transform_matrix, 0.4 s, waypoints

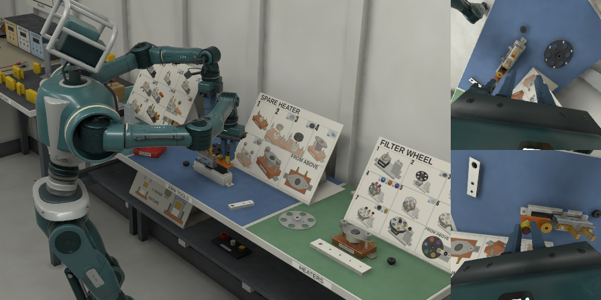R 543 -44 118, 1 -1 -100, -66 75 -1, 20. L 529 117 234, 1 -1 -100, 70 71 0, 38. Base. Camera -252 -2197 1193, 31 85 -42, 94 -34 1
right matrix: -0.755 -0.656 0.009 0.543 -0.656 0.755 -0.009 -0.044 -0.001 -0.013 -1.000 0.118; gripper: 0.020
left matrix: -0.711 0.703 0.006 0.529 0.703 0.711 -0.008 0.117 -0.009 -0.002 -1.000 0.234; gripper: 0.038
base: 0.000 0.000 0.000

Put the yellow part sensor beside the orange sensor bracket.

right matrix: -0.755 -0.656 0.009 0.543 -0.656 0.755 -0.008 -0.044 -0.002 -0.012 -1.000 0.108; gripper: 0.000
left matrix: -0.711 0.703 0.006 0.528 0.703 0.711 -0.008 0.117 -0.009 -0.002 -1.000 0.235
